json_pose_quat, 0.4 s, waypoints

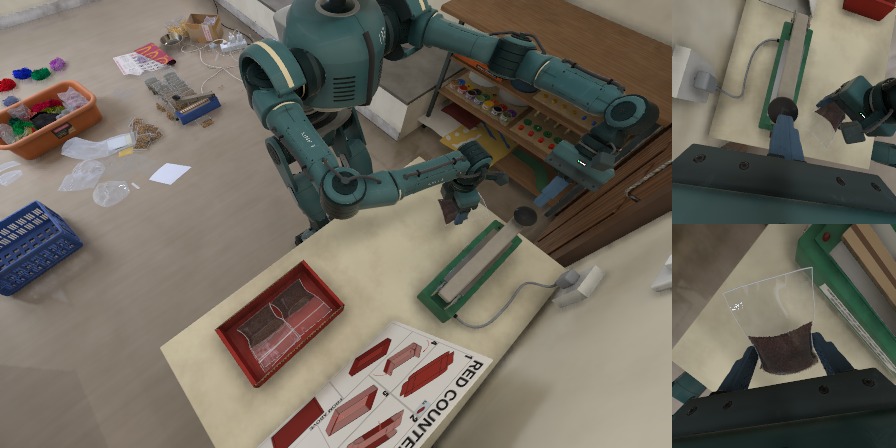R 489 33 81, 9 14 -99, 84 -54 0, 76. L 631 83 228, 0 -46 -89, -100 -1 1, 0. Base. Camera 597 -526 779, -35 35 -87, 67 74 3
{"right": {"position": [0.489, 0.033, 0.081], "rotation": [0.042, -0.874, -0.479, -0.072], "gripper": 0.076}, "left": {"position": [0.631, 0.083, 0.228], "rotation": [0.172, 0.692, -0.681, 0.166], "gripper": 0.000}, "base": [0.000, 0.000, 0.000]}

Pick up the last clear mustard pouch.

{"right": {"position": [0.487, 0.019, 0.084], "rotation": [0.026, -0.950, -0.301, -0.078], "gripper": 0.075}}
